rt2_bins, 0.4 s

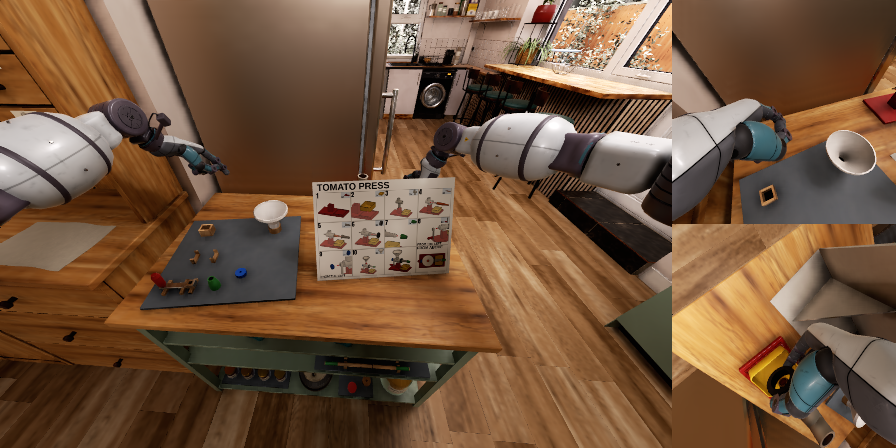R 891 -389 129, 74 29 -61, -67 23 -70, 32, tips 22 22 153, 22 93 155, 8 56 79. L 916 282 220, -20 -33 -92, -97 18 15, 0, tips 45 -95 117, 41 -136 150, 7 -50 80. Base. Head -10 41. Camera 214 -15 593, 75 -13 -65, -17 -99 0

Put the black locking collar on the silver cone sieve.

0 139 161 128 128 127 128 218 128 128 128 128 128 128 128 128 128 128 128 128 128 128 128 255 128 128 128 128 128 128 128 128 128 128 128 128 128 128
